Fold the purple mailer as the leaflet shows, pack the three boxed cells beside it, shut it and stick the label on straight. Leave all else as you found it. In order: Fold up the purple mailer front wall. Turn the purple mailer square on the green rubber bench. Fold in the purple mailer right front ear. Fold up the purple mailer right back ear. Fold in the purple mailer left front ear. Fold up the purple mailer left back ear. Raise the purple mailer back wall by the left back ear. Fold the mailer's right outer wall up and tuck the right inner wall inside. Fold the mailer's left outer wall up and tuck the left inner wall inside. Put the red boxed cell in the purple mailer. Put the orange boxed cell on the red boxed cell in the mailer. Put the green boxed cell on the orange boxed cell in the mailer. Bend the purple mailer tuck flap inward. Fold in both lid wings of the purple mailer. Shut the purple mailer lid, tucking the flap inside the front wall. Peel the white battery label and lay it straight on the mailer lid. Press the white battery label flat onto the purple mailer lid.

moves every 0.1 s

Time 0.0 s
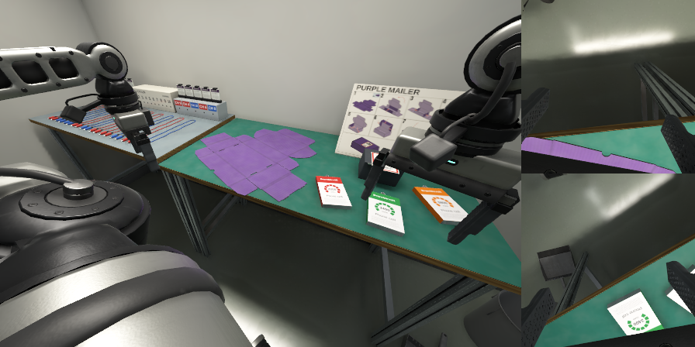C537 R560558297500600500431500572110e596519237 L426564348500600500430500572110e394513283 E546537

hold
R500498500 L500498500
R500493500e500493500 L500493500e500493500
R500486500e500485500 L500486500e500485500
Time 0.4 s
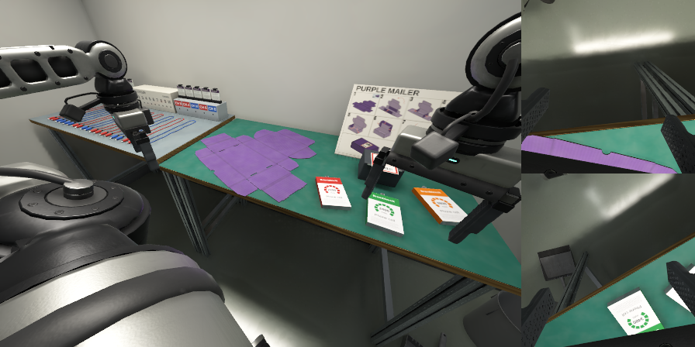C537 R560558297500600500431500572110e596520237 L426563348500600500431500572110e394514283 E546537

R500480500e500480500 L500480500e500480500
R500475500e499478500 L500475500e500479500
R500475500e499477500 L500475500e500479500
R500478500e500479500 L500478500e500479500
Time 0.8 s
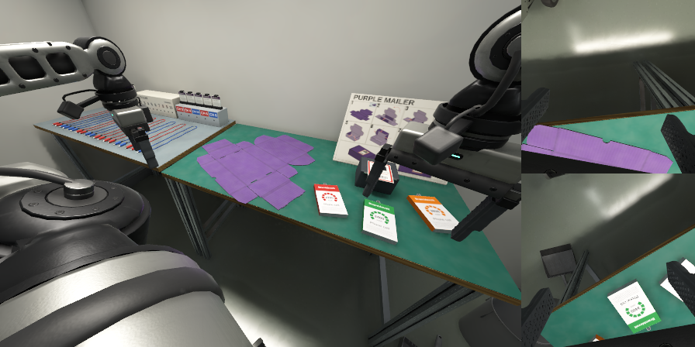C537 R560557297500600500431500572110e596520237 L426562348500600500430500572110e394514283 E546537

R500480500e500480500 L500480500e500479500
R500481500e500480500 L500481500e500480500
R500481500e500480500 L500481500e500480500
R500480500e500480500 L500481500e500480500
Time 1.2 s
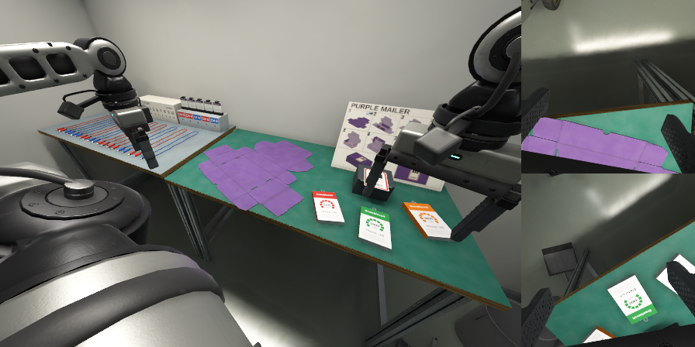C537 R560557297500600500431500572110e596518237 L426562348500600500430500572110e394513283 E546537

R500480500e500480500 L500480500e500480500
R500481500e500480500 L500480500e500480500
R500480500e500480500 L500480500e500480500
R500481500e500481500 L500481500e500480500
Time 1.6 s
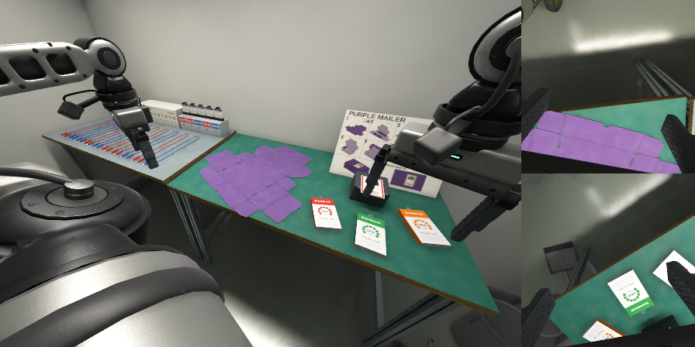C537 R560557297500600500431500572110e596520237 L426562348500600500430500572110e394514283 E546537

R500485500e501483500 L500486500e500481500
R500493500e501490500 L500493500e499488500
hold
hold
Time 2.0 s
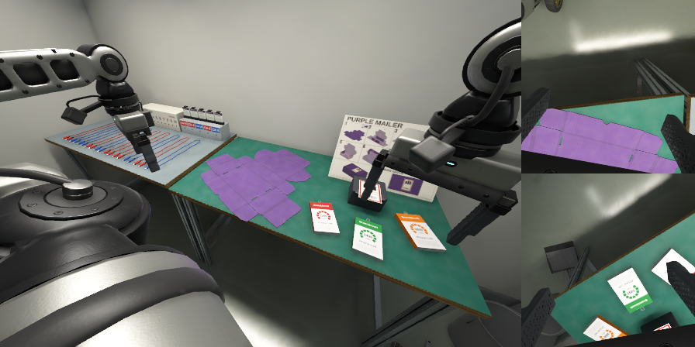C537 R560559297500600500431500572110e597520237 L426564348500600500431500572110e394514283 E546537

hold
hold
L500499500
B500500502
B500500509
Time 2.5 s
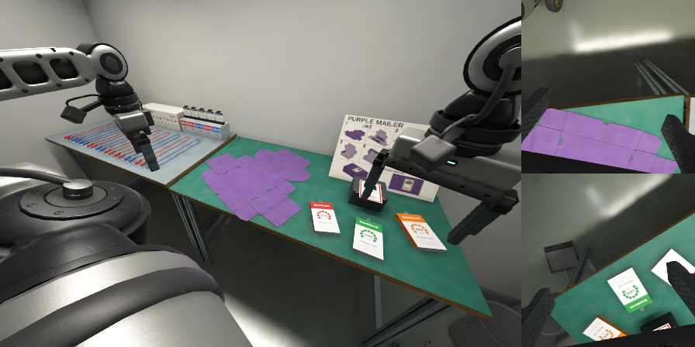C537 R560559297500600500431500572110e596520237 L426564348500600500431500572110e394514283 E546537

B500500518
B500500527
L499500500 B500500535
R499500500 L499500499 B500500543
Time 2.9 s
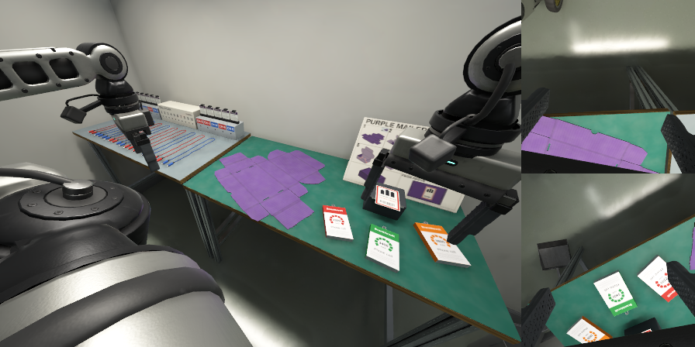C537 R560559297500600500431500572110e597520235 L426564348500600500430500572110e395514285 E546537

B500500550
L499500500 B500500557
B500500563
R500499501 B501500569
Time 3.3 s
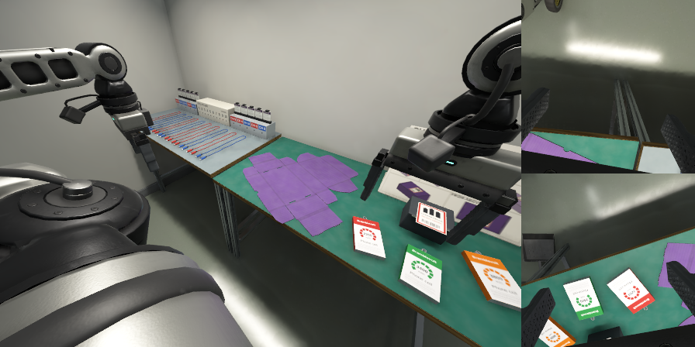C537 R559559297500600500431500572110e597520234 L426564348500600500430500572110e395514286 E546537

B501500573
B500500576
L499500499 B500500579
R499500499 B500500581
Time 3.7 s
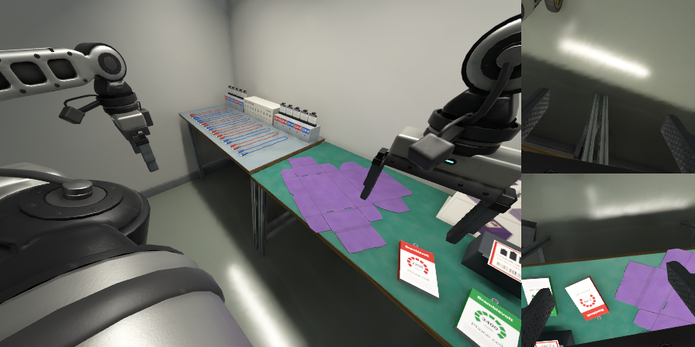C537 R560558297500600500431500572110e597520234 L425564347500600500430500572110e396514286 E546537

B500500582
B500500582
R500500500 B500500580
B500500578
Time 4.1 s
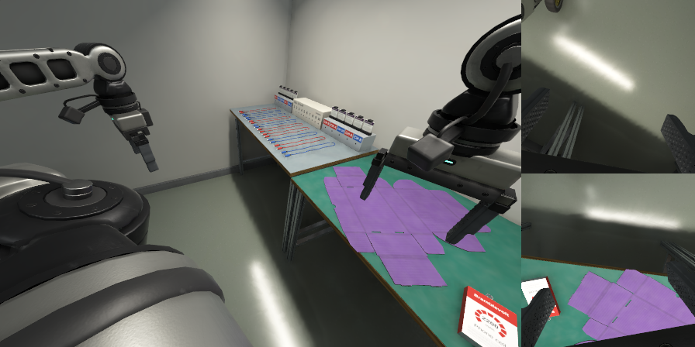C537 R559559297500600500431500572110e597520234 L425564347500600500431500572110e396514286 E546537

B501500575
B501500571
B500500566
L501499500 B500500560
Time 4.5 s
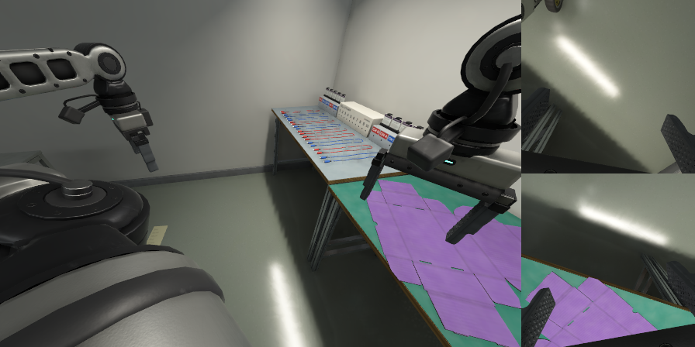C537 R559559297500600500431500572110e597520235 L426564347500600500430500572110e395514285 E546537

B500500554
R501500500 B500500546
B500500539
L501500500 B500500531
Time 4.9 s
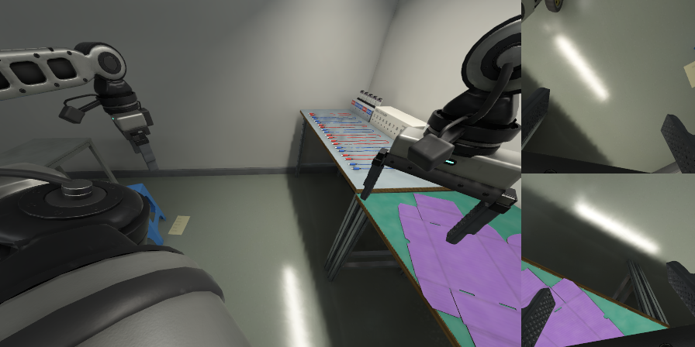C537 R560559297500600500431500572110e597520236 L426564348500600500430500572110e395514284 E546537

L501500501 B500500522
B500500513
R501500499 L501500501 B501500505
B507500501
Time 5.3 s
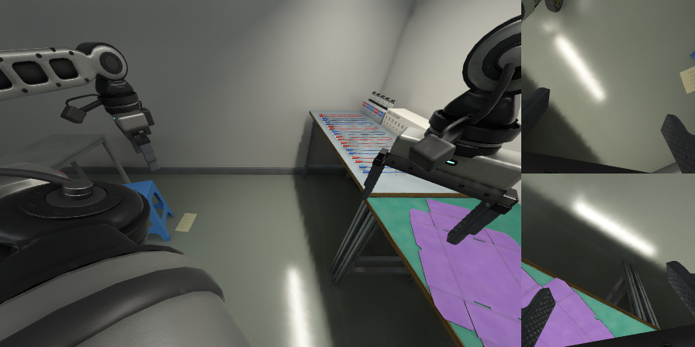C537 R560558297500600500431500572110e596520237 L426564348500600500431500572110e394514283 E546537

B516500500
B527500500
B538500501
B547500501
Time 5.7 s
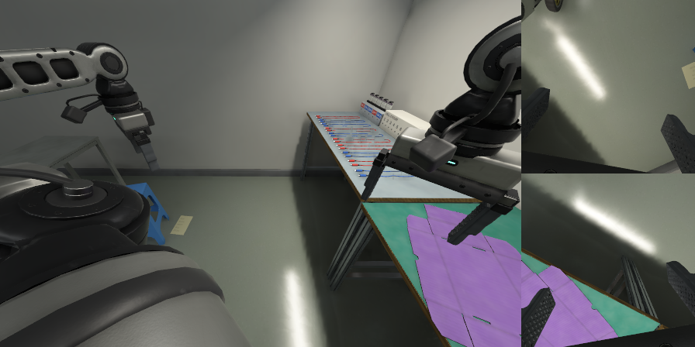C537 R560558297500600500431500572110e595520235 L426564348500600500431500572110e392514282 E546537

B554500502
B559500502
L500500500 B564500502
B566500501
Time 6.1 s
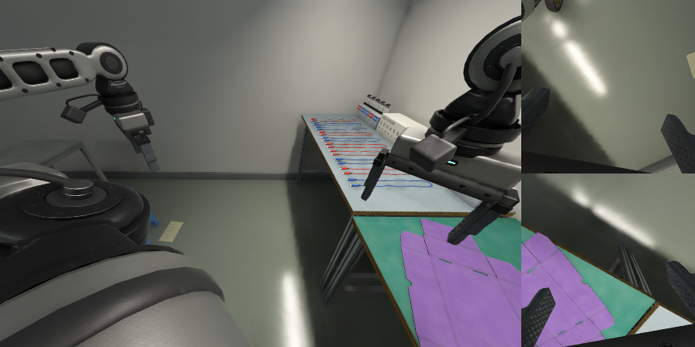C537 R560559297500600500431500572110e594520234 L426564348500600500430500572110e391514281 E546537

B567500501
B565500502
B562500502
B557500501
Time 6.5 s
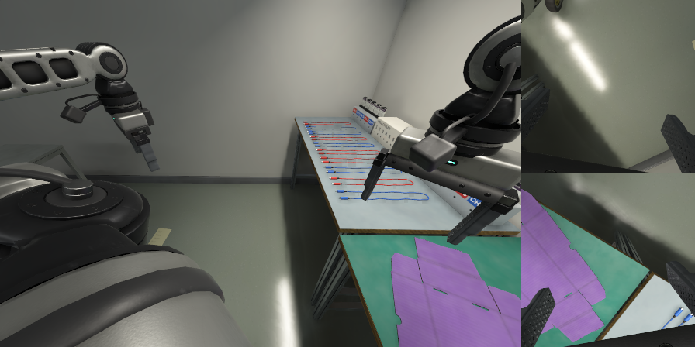C537 R560559297500600500431500572110e596520236 L426564348500600500430500572110e394513283 E546537

B551500501
B543500501
B534500501
B524500501
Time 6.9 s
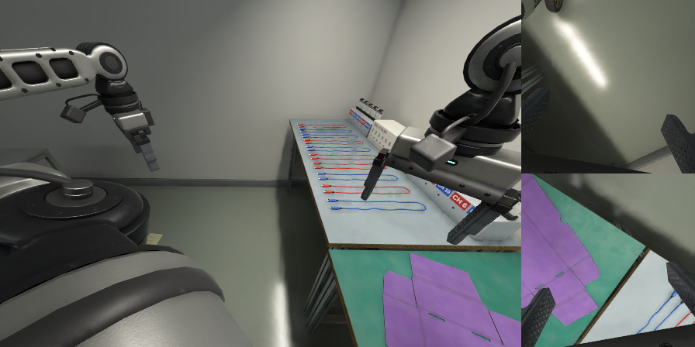C537 R560559297500600500431500572110e595520235 L426564348500600500430500572110e393513282 E546537

B513500500
B504500498
B500500490
B501500478
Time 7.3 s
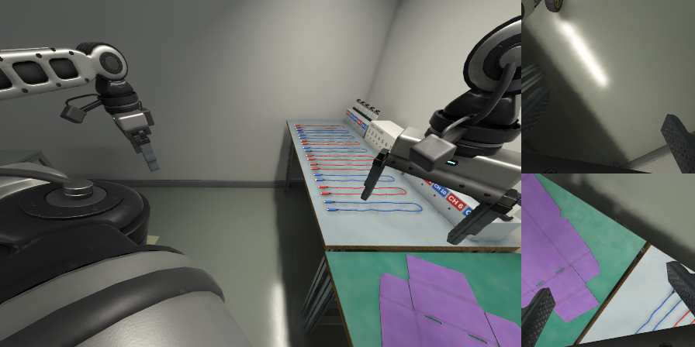C537 R560558297500600500431500572110e597520238 L426564348500600500430500572110e394514283 E546537

B502500466
L502500501 B503500455
R501500499 B504500445
L501500500 B504500437
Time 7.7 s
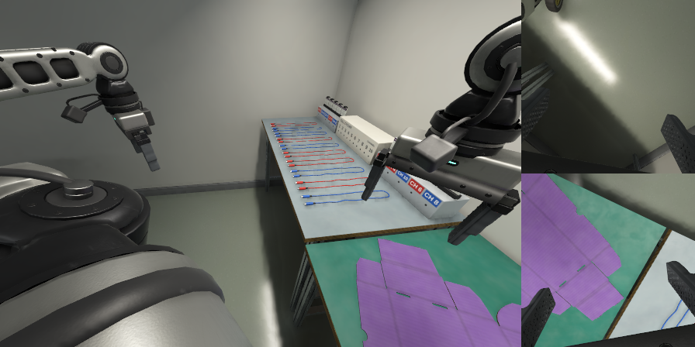C537 R560559296500600500431500572110e596520239 L426564348500600500431500572110e392514281 E546537

B505500431
L501500500 B505500426
B505500423
B504500423
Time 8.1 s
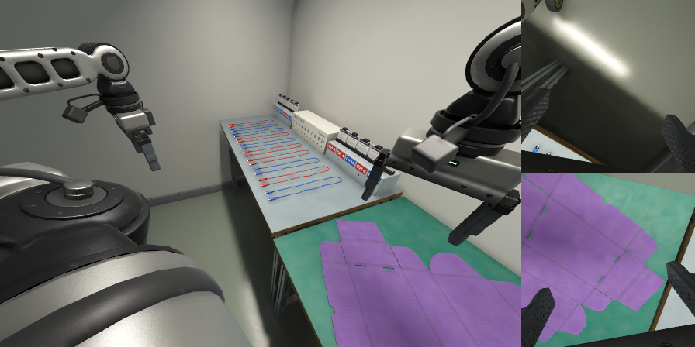C537 R560559296500600500431500572110e596520239 L427564348500600500431500572110e392514281 E546537

B504499424
B505499428
B505500433
B504500440
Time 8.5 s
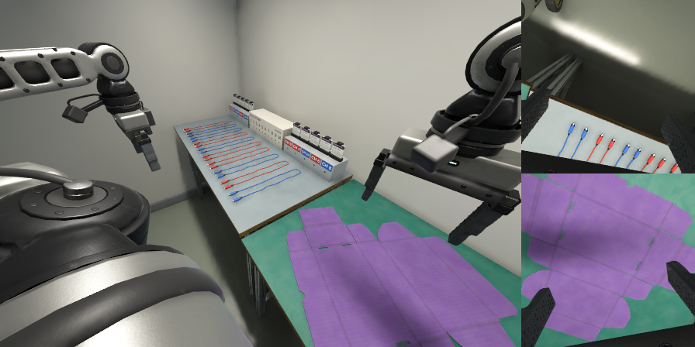C537 R560559296500600500431500572110e596520239 L427564348500600500431500572110e392513281 E546537

B503500448
B502500458
L499500500 B501500469
B501500482
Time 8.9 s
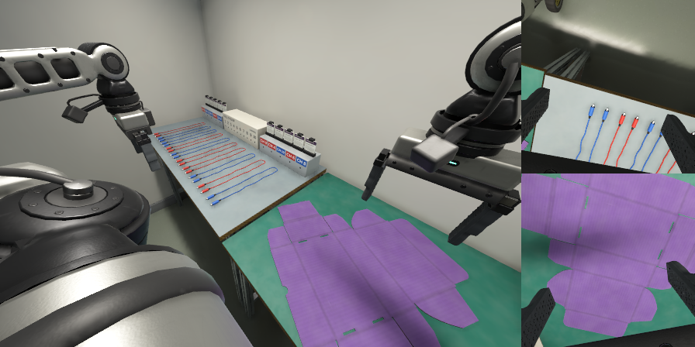C537 R560559296500600500431500572110e596520237 L426564348500600500431500572110e393513283 E546537

L498500499 B501500493
R499500501
hold
hold
